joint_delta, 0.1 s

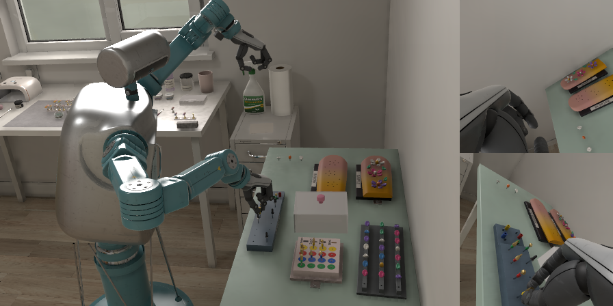R joints -31 100 44 137 68 -47 37, 469 -260 54, 5 3 -100, 88 46 6, 0, tips 15 37 124, 16 55 126, 7 44 70. L joints 142 25 -78 95 89 -101 70, 521 83 337, 0 0 -100, -100 -1 0, 8, tips 18 -31 106, 18 -63 108, 6 -43 74. Torso joints 151. Base. Camera 342 -1530 879, 4 89 -45, 99 -9 -9

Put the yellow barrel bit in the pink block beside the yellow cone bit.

R513500505501518490494500t501504498i501495499m500500500 L500500500500500500500501i501500500m500500500 B500500500
